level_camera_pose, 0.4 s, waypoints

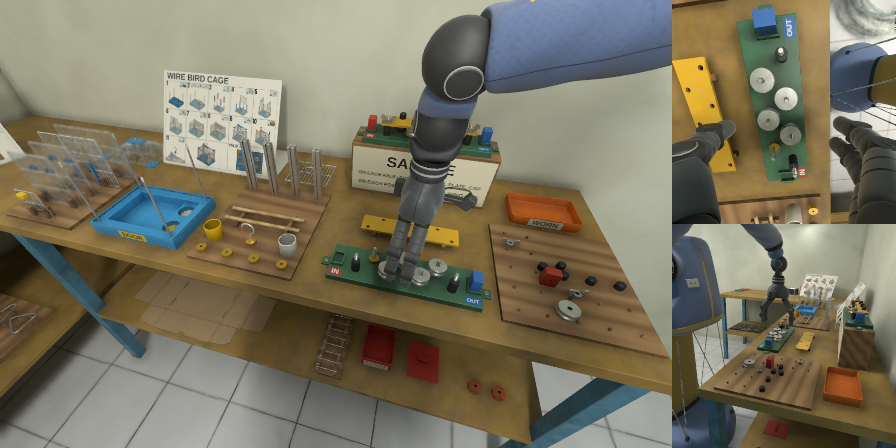R 148 448 425, -1 100 1, -44 0 -90, 128, tips 0 -76 177, 15 74 178, -15 74 178. Camera 544, 0 67 74, 100 0 0
R537612356499600501456500410128t500500500i500500500m500500500

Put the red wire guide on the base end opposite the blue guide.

R558611355500600500425500433101t500510500i500482500m500481500
